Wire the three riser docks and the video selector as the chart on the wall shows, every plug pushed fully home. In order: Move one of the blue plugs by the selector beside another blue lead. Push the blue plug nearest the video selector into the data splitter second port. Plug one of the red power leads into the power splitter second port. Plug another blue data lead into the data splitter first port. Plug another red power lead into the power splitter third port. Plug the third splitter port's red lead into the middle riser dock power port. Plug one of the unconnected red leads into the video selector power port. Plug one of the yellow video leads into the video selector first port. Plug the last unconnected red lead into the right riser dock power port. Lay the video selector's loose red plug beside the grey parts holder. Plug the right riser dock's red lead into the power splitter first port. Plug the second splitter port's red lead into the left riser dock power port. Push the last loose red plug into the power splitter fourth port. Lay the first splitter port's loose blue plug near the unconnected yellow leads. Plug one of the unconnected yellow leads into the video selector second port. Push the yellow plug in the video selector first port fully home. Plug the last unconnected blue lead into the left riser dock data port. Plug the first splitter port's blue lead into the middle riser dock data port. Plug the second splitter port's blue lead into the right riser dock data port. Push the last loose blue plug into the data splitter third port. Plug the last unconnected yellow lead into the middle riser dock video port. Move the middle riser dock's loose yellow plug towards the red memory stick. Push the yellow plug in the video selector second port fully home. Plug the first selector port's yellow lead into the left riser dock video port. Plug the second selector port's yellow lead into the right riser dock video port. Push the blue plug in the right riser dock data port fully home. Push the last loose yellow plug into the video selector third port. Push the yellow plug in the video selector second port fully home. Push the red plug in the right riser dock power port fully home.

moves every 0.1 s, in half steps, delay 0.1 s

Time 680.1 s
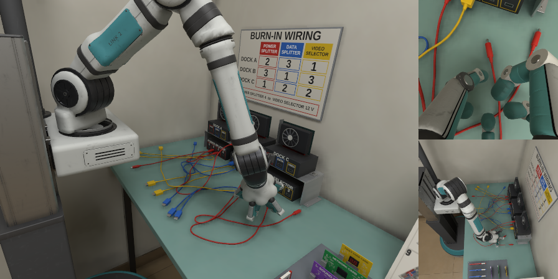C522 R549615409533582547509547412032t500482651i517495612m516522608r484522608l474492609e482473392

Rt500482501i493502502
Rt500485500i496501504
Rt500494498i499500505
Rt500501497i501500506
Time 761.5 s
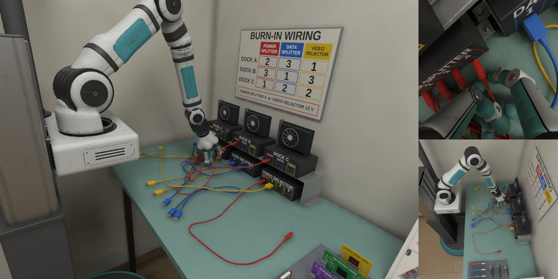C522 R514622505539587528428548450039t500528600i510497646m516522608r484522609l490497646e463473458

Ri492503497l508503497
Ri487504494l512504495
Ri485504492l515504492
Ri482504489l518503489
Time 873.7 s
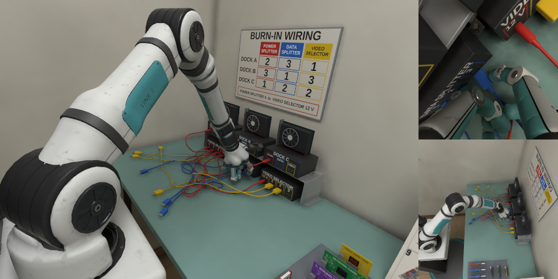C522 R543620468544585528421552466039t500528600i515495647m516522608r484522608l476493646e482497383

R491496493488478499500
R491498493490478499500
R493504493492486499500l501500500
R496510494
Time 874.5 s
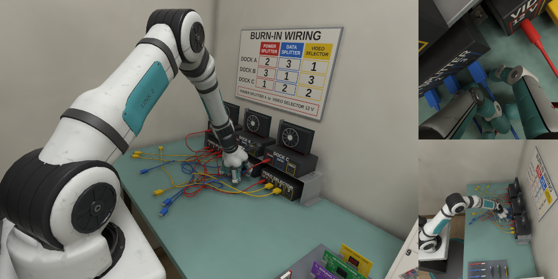C522 R541623467541587527428549451039t500528600i515495647m516522608r484522608l479493647e482498384

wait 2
Ri496502500l504501500
Ri490504498l509503500
Ri489504497l509503500
Rl510503499
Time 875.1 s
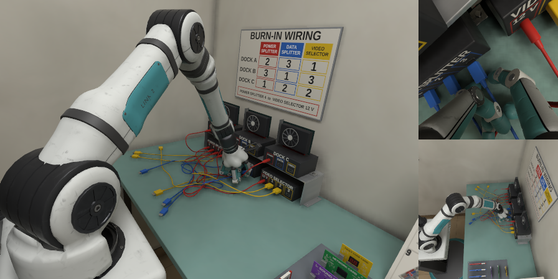C522 R541623467541587527428549451039t500528600i509498646m516522608r484522608l484495648e482498384

Ri490502496l510503498
Ri488502494l511503497
Ri485502492l513502495
Ri484501489
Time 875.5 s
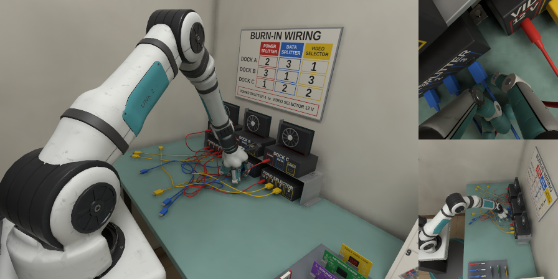C522 R541623467541587527428549451039t500528600i503499644m516522608r484522608l490500648e482498384

hold
Ri491500492
hold
hold
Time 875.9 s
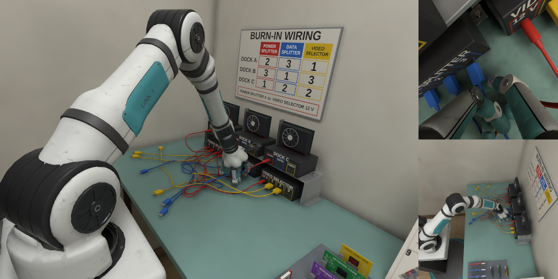C522 R541623467541587527428549451039t500528600i500498641m516522608r484522608l490500647e482498384

hold
hold
Ri512496505l491497501
Ri511496504
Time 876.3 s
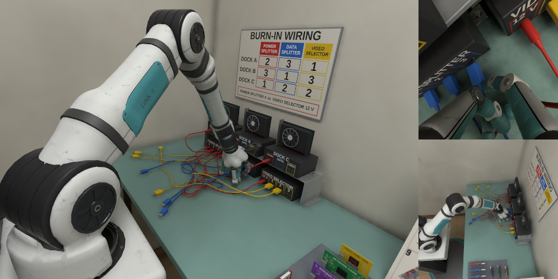C522 R541623467541587527428549451039t500528600i501498641m516522608r484522608l490500647e482498384

Ri512496504l491497501
Ri513496504l491496500
Ri511496504l492495500
Ri504499502
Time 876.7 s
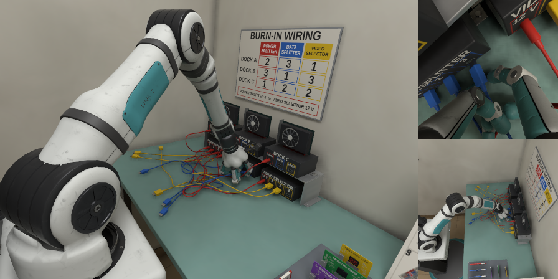C522 R541623467541587527428549451039t500528600i517493646m516522608r484522608l479496647e482498384

Ri499501500l500499500
Rl503500500
Ri498502500
hold
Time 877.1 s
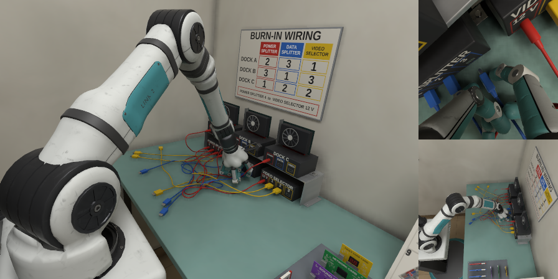C522 R541623467541587527428549451039t500528600i516494647m516522608r484522608l480494647e482498384

Ri499501500
hold
R500496496500498500500
R493494493492494499500
R489492489482490495500
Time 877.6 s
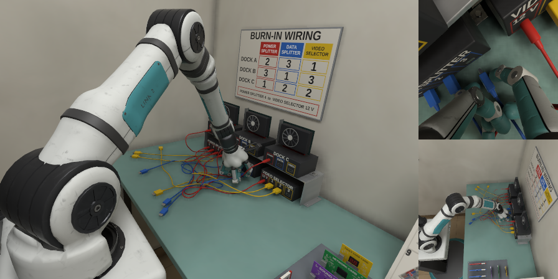C522 R541623467540588526429548448039t500528600i516495647m516522608r484522608l480494647e482498384

R487490489476488496500
R487492489475490494500
R491496491475490492500
R494498494475490490500
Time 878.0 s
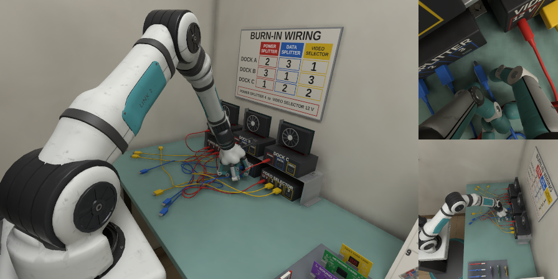C522 R538621464543589513436540434039t500528600i516495647m516522608r484522608l480494647e480499386

R496498496475490488500
R498498498475490486500
R496500498475490488500
R496500498473490488500
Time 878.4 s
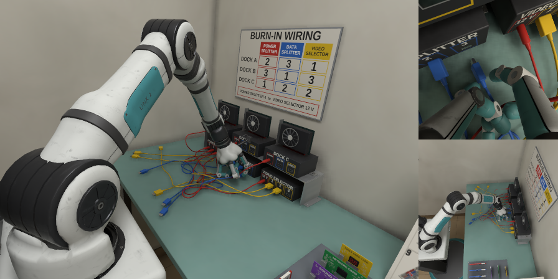C522 R538622464550586499445531423039t500528600i516495647m516522608r484522608l480494647e478503390

R496498498473490488500
R496498498475490486500
R496500496475490486500
R496500496477492488500
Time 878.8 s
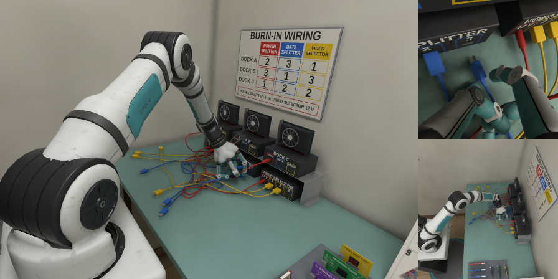C522 R537622464559580487454519413039t500528600i516495647m516522608r484522608l480494647e475509395

R500498496485496493500
Rl500500499
R500498498
hold
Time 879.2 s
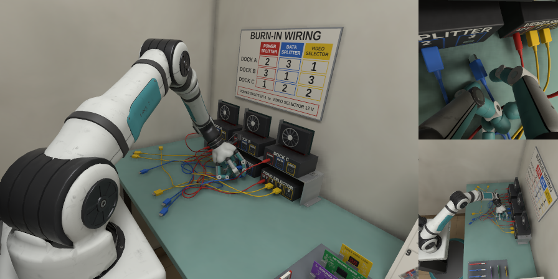C522 R537622463561577482456515411039t500528600i516495647m516522608r484522608l481494646e475511396

hold
R500500496
R500502496
Rl500500501
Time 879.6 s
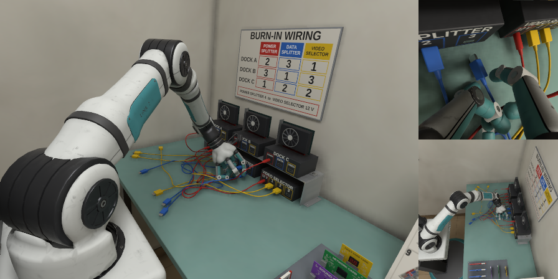C522 R537622463561577483456515411039t500528600i516495647m516522608r484522608l482494646e475512396

Rl499500502
Rl497500502
Rl496500503
Ri490503498l496500502
Ri489504497l509504499
Rl509504499
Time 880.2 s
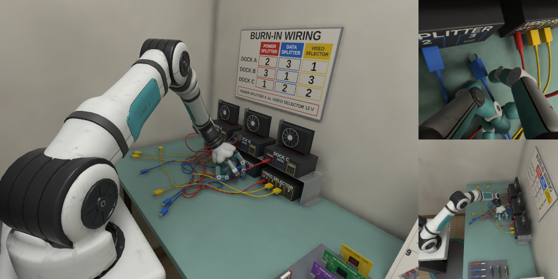C522 R537622463561577483456515411039t500528600i509497646m516522608r484522608l483494647e475512396

Rl509504499
R500498498i497501499l510503498
Ri494500498l511503496
Ri491500496l512503495
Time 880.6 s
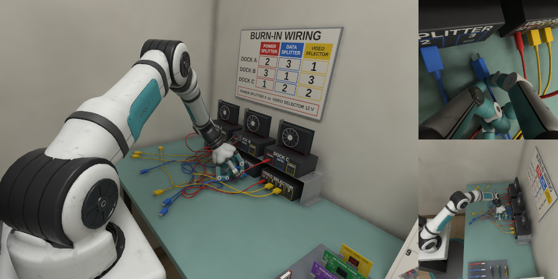C522 R537622463561577482456515411039t500528600i508499646m516522608r484522608l490497648e475512397

Ri487499493
Ri484499490
Ri482498488
Ri481498487
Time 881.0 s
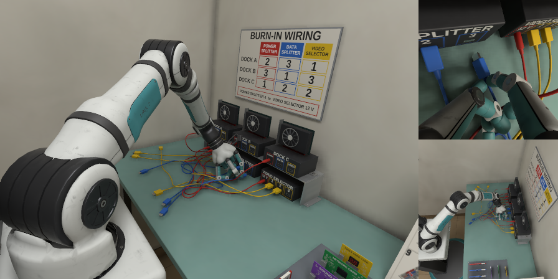C522 R537622463561577483456515411039t500528600i506499645m516522608r484522608l490498649e475512397

hold
Ri499501499
Ri499502500
Ri498503499
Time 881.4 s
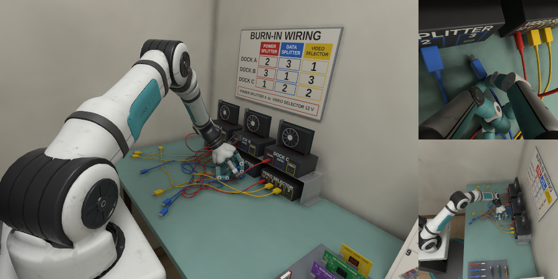C522 R537622463561577483456515411039t500528600i506499645m516522608r484522608l491499648e475512397

Ri495503498
Ri491502496
Ri488500493
Ri509496501l491497501
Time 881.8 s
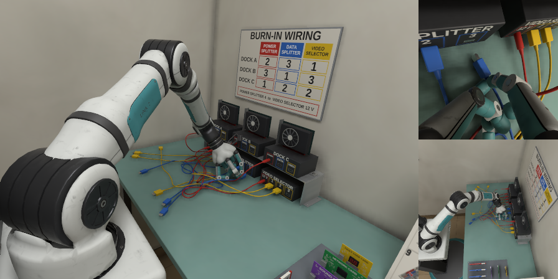C522 R537622463561577483456515411039t500528600i507500646m516522608r484522608l495499646e475512397

Ri509496501
Ri509497501l491497501
Ri507498501l493498501
Ri503498500l497498500
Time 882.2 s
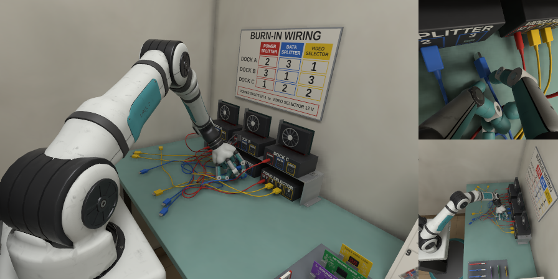C522 R537622463561577482456515411039t500528600i515497646m516522608r484522608l486496647e475512397

Ri501499501
Rl499499500
Ri499500500
hold
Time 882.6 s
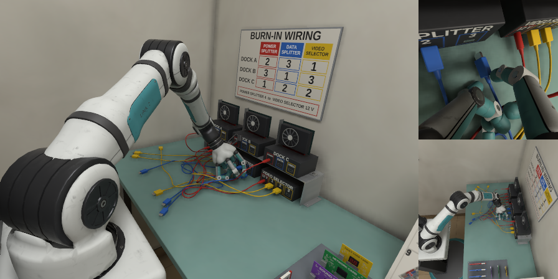C522 R537622463561577483456515411039t500528600i516496647m516522608r484522608l485495646e475512397

hold
hold
R500496498
R500494498
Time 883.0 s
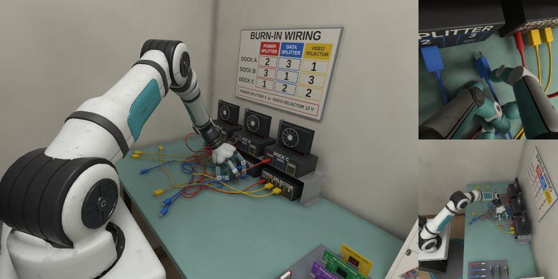C522 R537622463561577482456515411039t500528600i516496647m516522608r484522608l485495646e475512397

hold
hold
hold
Ri502499500l504501500
